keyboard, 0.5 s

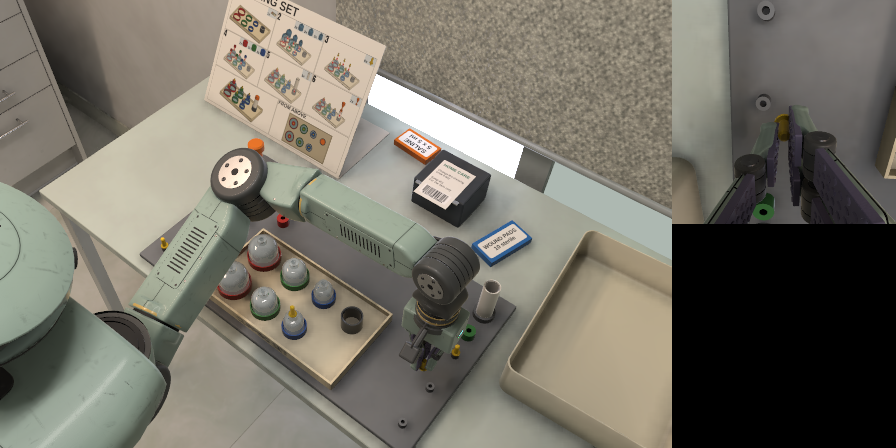R 150 956 508, 1 100 0, -81 0 58, 7. Base. Camera 1044, 0 77 64, 100 0 0

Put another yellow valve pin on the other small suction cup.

> a84 r21 w82 x7
